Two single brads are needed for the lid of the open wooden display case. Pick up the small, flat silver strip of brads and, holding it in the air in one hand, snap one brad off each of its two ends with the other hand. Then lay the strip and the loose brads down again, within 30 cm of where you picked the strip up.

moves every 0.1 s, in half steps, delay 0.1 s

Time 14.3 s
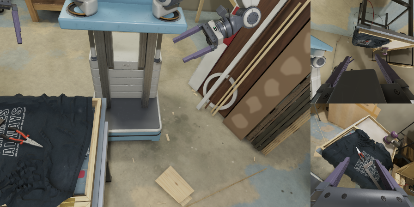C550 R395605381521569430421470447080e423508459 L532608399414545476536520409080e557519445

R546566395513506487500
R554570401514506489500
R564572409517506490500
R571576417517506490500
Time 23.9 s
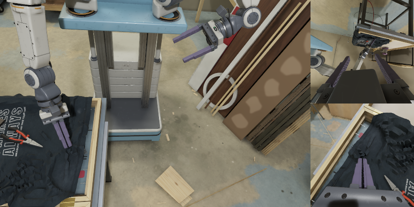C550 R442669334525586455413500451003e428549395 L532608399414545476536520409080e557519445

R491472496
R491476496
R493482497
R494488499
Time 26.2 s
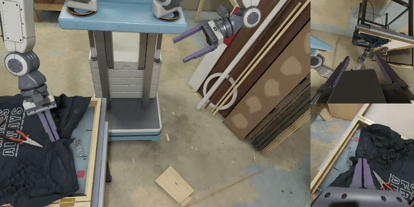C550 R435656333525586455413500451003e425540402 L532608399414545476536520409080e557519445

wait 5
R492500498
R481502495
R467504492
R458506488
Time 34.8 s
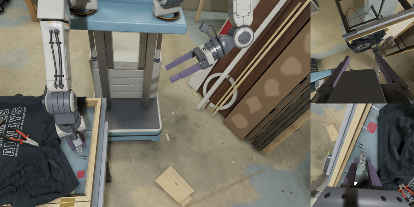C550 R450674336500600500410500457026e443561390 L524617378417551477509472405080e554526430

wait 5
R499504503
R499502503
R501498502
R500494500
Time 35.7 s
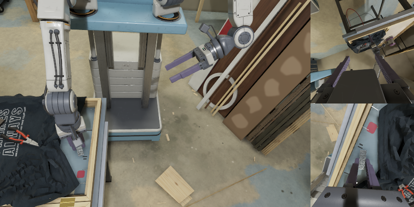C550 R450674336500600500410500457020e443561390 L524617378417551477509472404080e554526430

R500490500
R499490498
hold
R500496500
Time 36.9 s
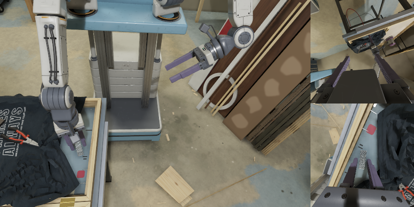C550 R450672336506600494410503456028e442558391 L523617378417551477509472404080e554526430

R503490493472498473500
R503490493471498476500
R501492494471498480500
R500494496473500483500
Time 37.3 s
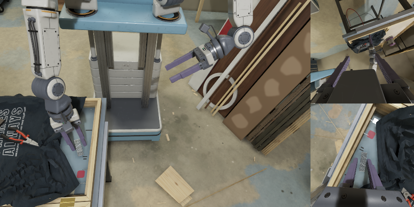C550 R451671335521595478412509454028e437553393 L524617378417551477509472404080e554526430

R498498497476502487500
R499498498478502490500
R501498497476502491500
R501498497474502492500
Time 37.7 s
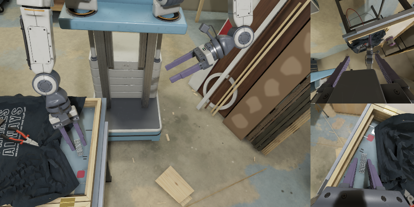C550 R451670334528589465412510453028e433551394 L524617378417551477509472404080e554526430

R499500498472504493500
R499500498469506496500
R497500499465506496500
R494500499465506496500
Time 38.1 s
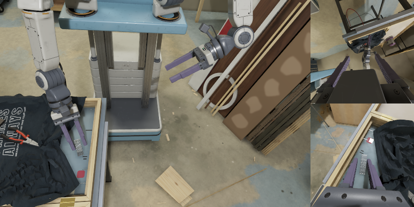C550 R452670334531581450411506454028e432551394 L523617378417551477509472404080e554526430

R493504497470506497500
R493506497480506498500
R496510498
R498512501
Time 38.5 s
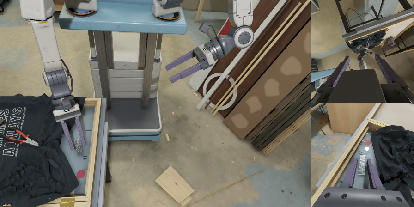C550 R451671334531571437410500457028e432554393 L524617378417551477509472404080e554526430

R500510500
R500506500
hold
hold
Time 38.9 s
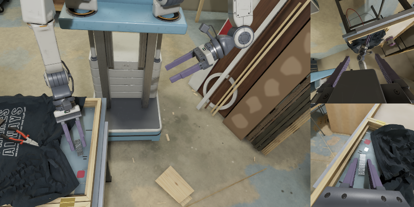C550 R451673334531571436410500457028e432556392 L524617378417551477509472404080e554526430

R500502500500500500490
hold
hold
hold
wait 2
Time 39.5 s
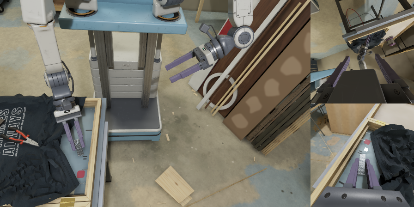C550 R451673334530571436410500457020e432556392 L524617378417551477509472404080e554526430

R501500502
hold
R500498500
R500494500
hold
R500494500
hold
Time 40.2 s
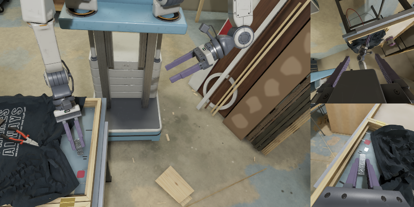C550 R451672334530571436410500457020e432556392 L524617378417551477509472404080e554526430

hold
hold
L488508491497502499497
L471518480492504498491
L449532466485506495500
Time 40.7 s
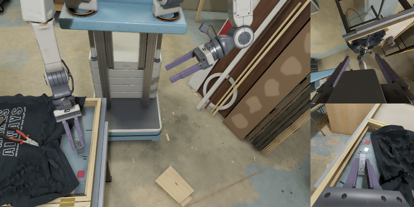C550 R451672334531571436410500457020e432555392 L523618378417551477509471405077e553526430

R500498500 L431542453480508494494
R500498500501500497500 L418550447478510495500
R500498500 L414554445477512493460
R497498499501500497500 L413554443477512493460
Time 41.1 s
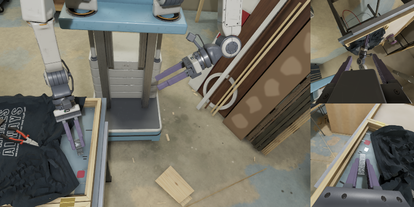C550 R451671334531571436410500457020e432555392 L513624371417551476503462408065e549530423

R498498501501500497500 L413554443477510493488
R500498500502500496500 L415554442477510493500
R500498500 L413554443475510494500
L415554442474510492500
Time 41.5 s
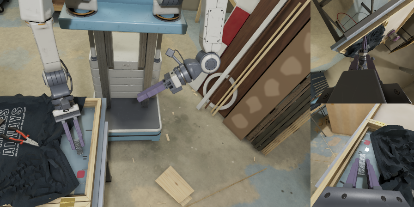C550 R451671334532571437410503457020e431555392 L498633361418551475495450414024e542538413

R500498500501500497500 L413554443474510492500
R500498500502500496500 L413552443477510493500
L413554443477510493500
L415554442477510493500
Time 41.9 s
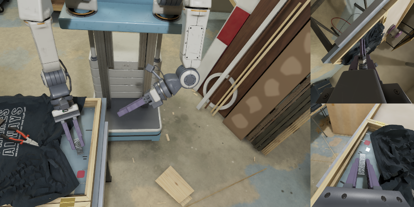C550 R451671334533571437410504457020e430555392 L483643351418550473487438422024e532547405

R500498500501500497500 L415554442475510494500
L416552444475510494500
R498498501501500497500 L418550447477510493500
L431542456480508494500
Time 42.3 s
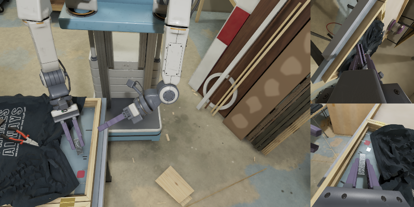C550 R451671334534571438410506457020e430555392 L468652341418550472480429433024e522558399

L447532464485506495500
L469518479
L487508490494502499500
hold
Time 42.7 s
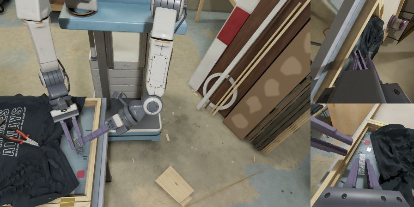C550 R450671334535571438410507457020e429555392 L458658334418550471475423441024e516567396

hold
hold
R500496500504500495500
R499492498507500493500 L499500498
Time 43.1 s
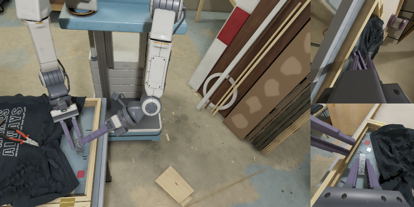C550 R450671334535571438410507457020e429555392 L458658334418549470474423442024e516568396

R496486498512502488500 L497500499
R496484498517502485500 L497502499
R496482500519502481500 L497502499
R494480499519502481500 L496502498
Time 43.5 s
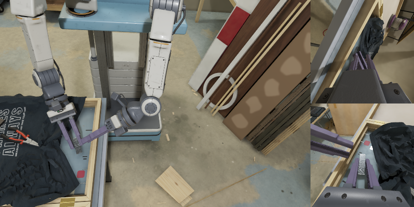C550 R450669334539572443410517459020e427553393 L457659334418549470474423442024e515568396

R494480499519502481500 L494502499
R496478500519502481500
R496478500521502480500 L497502499
R496478500521502480500 L497502499
